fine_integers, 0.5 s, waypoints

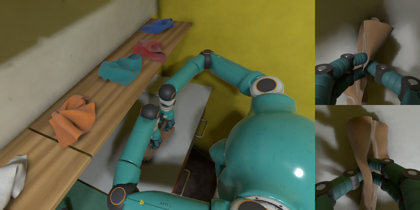R 439 -128 907, 10 2 -99, -99 10 -10, 0, tips 0 -8 143, 12 7 145, -12 8 145. L 454 -11 908, 11 -3 -99, 99 -8 11, 0, tips 0 7 144, 12 -7 145, -12 -8 145. Base. Camera 173 393 1659, 34 -61 -71, -91 -42 -7
43894,-12763,90679,-20510,22600,-839,0,0,-752,14333,1152,703,14510,-1151,753,14536,45438,-1060,90761,22355,20696,865,0,0,652,14358,1152,-746,14497,-1151,-759,14516,0,0,0

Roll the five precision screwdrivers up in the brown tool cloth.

43869,-12781,90659,-20511,22599,-842,0,0,-531,14244,1151,532,14435,-1152,631,14473,45431,-1056,90777,22355,20695,864,8,0,510,14297,1152,-629,14433,-1151,-629,14441,23,4,2
